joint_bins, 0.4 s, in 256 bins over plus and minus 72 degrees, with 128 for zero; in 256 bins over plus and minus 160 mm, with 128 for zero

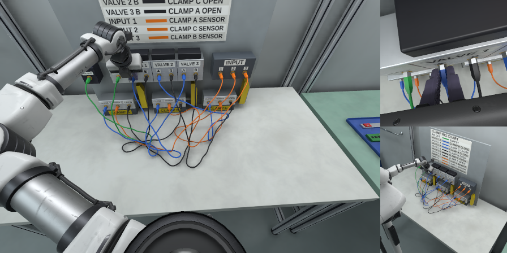R joints -65 101 83 90 -87 -69 -28, 870 180 225, 51 0 -86, 0 -100 -1, 12. Torso joints 662. Base. Head -4 48. Camera 249 -5 602, 67 -5 -74, -7 -100 0

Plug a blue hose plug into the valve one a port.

128 128 128 127 128 128 128 66 128 128 128 128 128 128
